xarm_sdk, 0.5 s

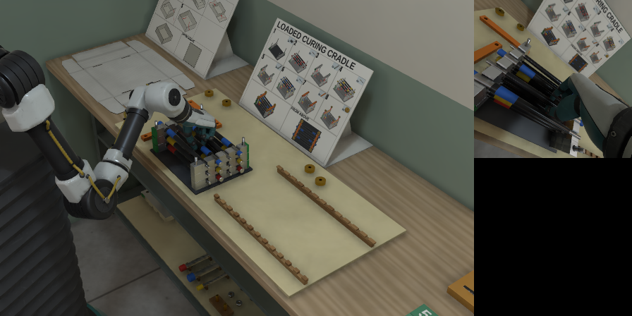R 451 -347 88, 0 -1 -100, 92 -40 1, 4, tips 16 33 125, 16 59 126, 7 45 63, -11 43 56, -22 42 51. Base. Camera -793 -1185 1138, 70 40 -59, 50 -87 0
arm.set_servo_cartesian([451.2, -347.2, 87.9, 179.7, 0.2, 66.4])
arm.set_gripper_position(34)
arm.move_thumb(15.5, 33.1, 124.6)
arm.move_index(15.6, 59.1, 125.9)
arm.move_middle(6.9, 44.9, 62.8)
arm.move_ring(-10.5, 42.7, 55.7)
arm.move_little(-21.8, 41.7, 50.8)
base.move(0.0, 0.0, 0.0)

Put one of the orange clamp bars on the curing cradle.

arm.set_servo_cartesian([451.0, -347.3, 87.5, 179.8, 0.2, 66.4])
arm.set_gripper_position(78)
arm.move_thumb(15.5, 29.6, 124.6)
arm.move_index(14.7, 62.7, 125.8)
arm.move_middle(6.9, 43.9, 67.2)
arm.move_ring(-10.5, 41.7, 59.7)
arm.move_little(-21.8, 40.2, 54.3)
base.move(0.0, 0.1, 0.0)
